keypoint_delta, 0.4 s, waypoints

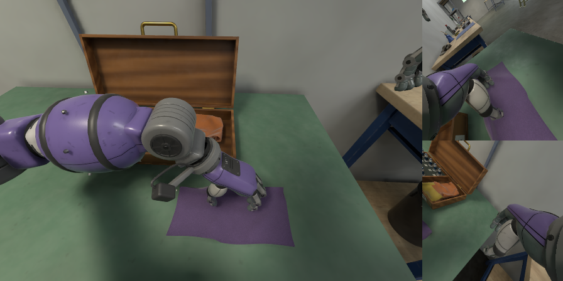R 342 143 246, -1 100 0, -27 -1 96, 46, tips 15 16 124, 21 78 125, 4 78 125, -12 77 122. L 46 361 163, 0 100 0, -100 0 7, 65, tips 15 -7 124, 21 -87 125, 4 -87 125, -13 -88 121. Base. Head 3 46. Camera 393, 0 72 70, 100 0 0

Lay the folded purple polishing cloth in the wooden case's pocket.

R500500500501500496499500504t500499500i500500500m500500500r499501501 L500516500496500500505500499t500500500i500500500m500500500r500500500 B500500500 E500500
